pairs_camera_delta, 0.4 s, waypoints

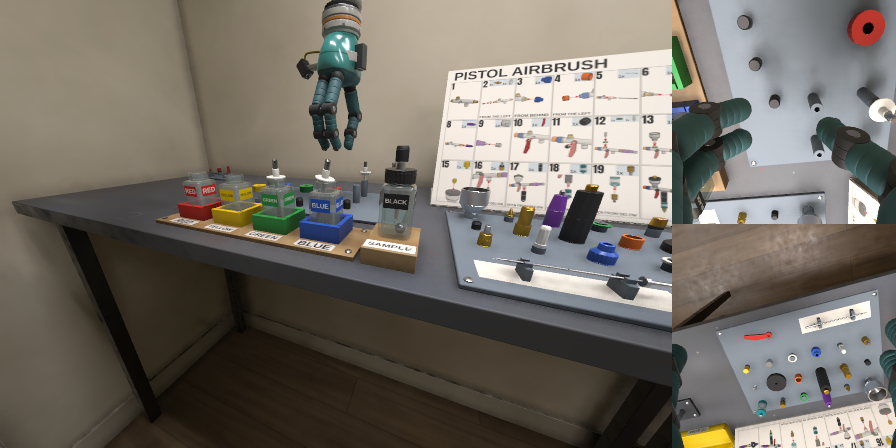R 245 -148 4, 0 94 35, -83 -19 53, 126, tips 0 -75 146, 12 74 147, -12 74 147. L 7 -147 394, -1 94 33, 53 -28 80, 43, tips 0 31 146, 12 -29 146, -12 -29 146. Base. Head 34 20. Camera 122, 0 -94 -35

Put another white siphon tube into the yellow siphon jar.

R: position x=+0 y=+0 z=+0 rotation rx=+0.0 ry=+0.0 rz=+0.1 | L: position x=+54 y=-3 z=+74 rotation rx=+0.5 ry=-0.5 rz=-0.7 grip=-1 thumb thumb_x=+0 thumb_y=+0 thumb_z=+0 index index_x=+0 index_y=+0 index_z=+0 middle middle_x=+0 middle_y=+0 middle_z=+0 | base forward=+0 left=+0 turn_left=+0.0
